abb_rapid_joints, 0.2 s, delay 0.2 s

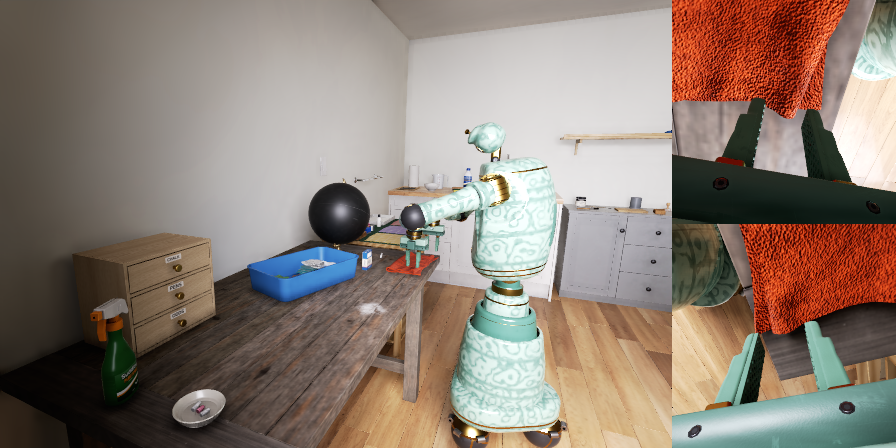R joints 50 37 -63 126 105 -135 39, 358 -144 55, -1 -1 -100, 100 -6 -1, 36. L joints 81 39 -96 120 96 -97 19, 387 136 47, 1 -1 -100, -100 7 -1, 33. Torso joints 278. Base. Camera 23 1704 539, 42 -89 -19, -90 -43 0
T_ROB_R: MoveAbsJ [50.0,37.0,-63.0,126.5,104.6,-134.7,38.7], vmax, fine, tool0;
T_ROB_R: g_MoveTo 36.1;
T_ROB_L: MoveAbsJ [80.6,39.4,-96.4,120.4,96.4,-97.1,19.1], vmax, fine, tool0;
T_ROB_L: g_MoveTo 32.9;
Set_torso [277.9];
Set_base [0.0,0.0,0.0];

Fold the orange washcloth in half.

T_ROB_L: MoveAbsJ [76.6,39.2,-97.3,119.9,88.1,-94.7,19.2], vmax, fine, tool0;
T_ROB_L: g_MoveTo 28.4;
Set_base [-0.1,-0.2,0.0];
